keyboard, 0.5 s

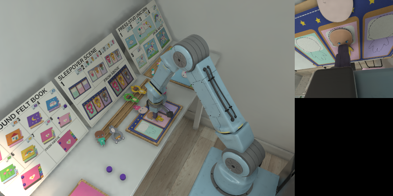R 30 963 801, 0 100 0, 54 0 84, 0. Camera 1751, -1 72 69, 100 1 0

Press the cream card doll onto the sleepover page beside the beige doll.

> a18 r38 w6 k1 e1 l1 z40
